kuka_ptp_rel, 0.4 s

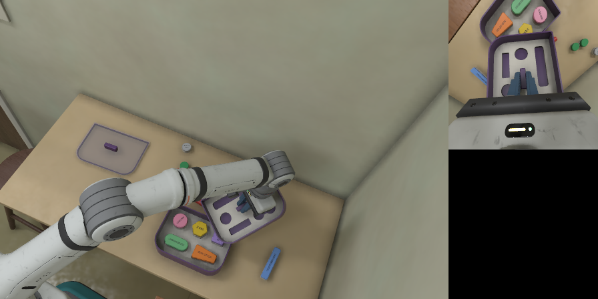R joints 38 48 62 5 82 -5, 577 -381 153, -9 19 -98, 57 82 10, 12. Torso joints 505. Base. Camera 138 -457 1140, 49 18 -85, 47 -88 9

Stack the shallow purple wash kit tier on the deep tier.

PTP_REL {A1 2.17, A2 1.30, A3 0.80, A4 6.53, A5 4.16, A6 13.92}
GRIP(0.0)
